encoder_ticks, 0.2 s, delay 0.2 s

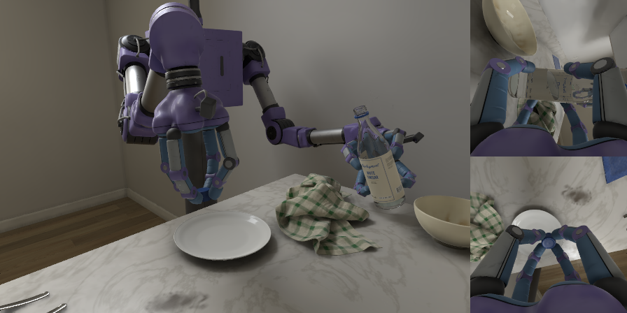R joints 50 15 74 83 -157 -148, 723 -376 1046, 15 5 -99, -82 -55 -15, 25, tips 0 -22 178, 23 -1 177, -1 22 177, -22 0 178. L joints 30 -1 73 86 -65 155, 814 48 1016, 62 -77 -17, 43 14 89, 86, tips 0 54 177, 52 3 178, -3 -52 177, -53 -6 178. Camera 1179 -618 1247, -79 55 -26, 57 82 -2
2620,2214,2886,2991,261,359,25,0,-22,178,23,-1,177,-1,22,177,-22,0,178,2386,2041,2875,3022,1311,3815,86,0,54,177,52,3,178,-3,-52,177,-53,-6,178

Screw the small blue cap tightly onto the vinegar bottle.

2658,2112,2897,2959,240,344,10,0,-10,171,4,0,167,0,4,167,-3,0,166,2385,2042,2878,3018,1311,3808,71,-2,34,171,24,-18,166,18,-23,165,-23,18,166
